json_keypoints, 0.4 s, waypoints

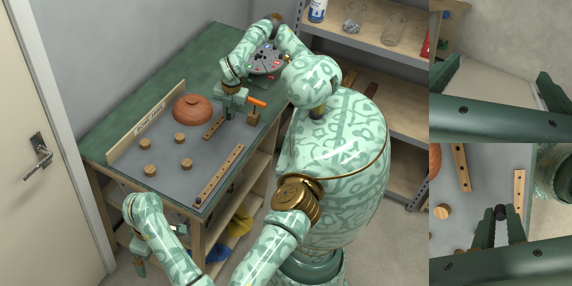R 390 -154 175, 1 0 -100, -100 2 -1, 17. L 422 420 168, -1 0 -100, -1 100 0, 110. Base. Camera 112 871 1178, 21 -65 -74, -94 -33 2
{"right": {"points": [389.0, -154.2, 294.8, 408.0, -154.6, 174.9, 371.4, -153.8, 174.7]}, "left": {"points": [422.8, 420.1, 288.5, 421.3, 485.0, 168.5, 422.5, 355.0, 168.5]}, "base": [0.0, 0.0, 0.000]}

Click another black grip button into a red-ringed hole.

{"right": {"points": [388.6, -305.0, 301.2, 398.5, -307.0, 181.2, 378.5, -306.6, 181.3]}, "left": {"points": [422.8, 419.8, 288.5, 421.3, 485.0, 168.6, 422.5, 355.0, 168.5]}}
